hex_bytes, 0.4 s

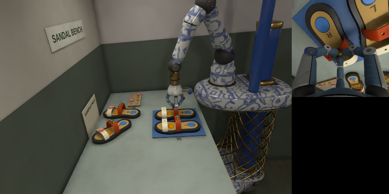R 124 561 974, 0 100 1, -89 0 -47, 10, tips 0 -14 131, 11 6 130, -11 6 130. Base. Camera 638, -4 44 90, 100 9 0

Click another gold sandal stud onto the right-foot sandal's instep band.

8027FE7BF800800800DCC8007CB80483081E8087CC81E80A800800800
